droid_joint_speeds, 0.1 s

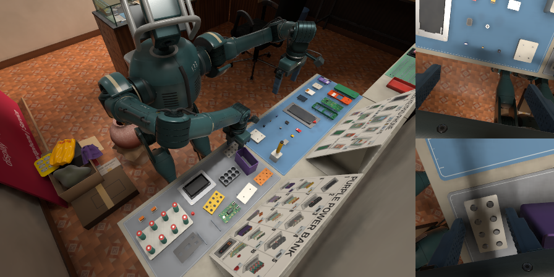R joints 107 -4 -113 98 -74 64 5, 342 88 21, 0 1 -100, 100 0 0, 53. L joints 110 73 -79 115 -71 114 -133, 352 336 234, 0 0 -100, 0 -100 0, 110. Torso joints 398. Base. Camera 669 -351 778, -46 40 -79, 66 75 0

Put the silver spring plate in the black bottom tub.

[-0.02, -0.02, -0.02, -0.02, -0.01, -0.01, 0.00, 0.51, 0.00, 0.00, 0.00, 0.00, 0.00, 0.00, 0.00, 0.00, 0.000, 0.000, 0.000, 0.00]
